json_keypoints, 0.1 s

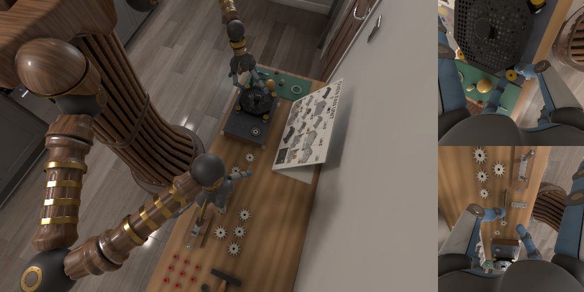R 494 -380 1137, 0 0 -100, -67 75 0, 40, tips 0 -30 179, 144 0 159, 0 30 179, -146 0 157. L 525 245 980, 32 -26 -91, -63 -78 0, 24, tips 0 24 179, 146 0 158, 0 -20 180, -145 0 159. Base. Camera 564 -538 1938, -10 39 -91, 98 22 -2
{"right": {"points": [493.7, -380.5, 1256.6, 513.7, -402.7, 1136.6, 473.6, -357.7, 1136.7], "thumb": [0.0, -29.9, 178.8], "index": [144.2, 0.0, 159.3], "middle": [0.3, 30.0, 179.0], "ring": [-146.4, 0.0, 157.0]}, "left": {"points": [486.7, 275.8, 1089.6, 511.2, 227.6, 980.2, 538.9, 261.9, 980.2], "thumb": [0.0, 23.8, 179.1], "index": [145.8, 0.0, 157.8], "middle": [0.4, -19.9, 179.5], "ring": [-144.5, 0.1, 159.0]}, "base": [0.0, 0.0, 0.000]}

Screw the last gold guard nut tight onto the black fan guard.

{"right": {"points": [494.2, -380.2, 1256.4, 514.2, -402.5, 1136.3, 474.1, -357.6, 1136.5], "thumb": [0.0, -30.0, 178.8], "index": [146.7, 0.0, 156.9], "middle": [0.3, 29.8, 179.1], "ring": [-146.5, 0.0, 156.9]}, "left": {"points": [487.1, 275.8, 1089.3, 516.1, 233.2, 980.0, 534.6, 256.1, 980.0], "thumb": [0.0, 12.8, 174.2], "index": [143.8, 0.0, 158.8], "middle": [0.4, -6.9, 171.5], "ring": [-143.5, 0.1, 159.0]}, "base": [0.1, -0.3, 0.000]}
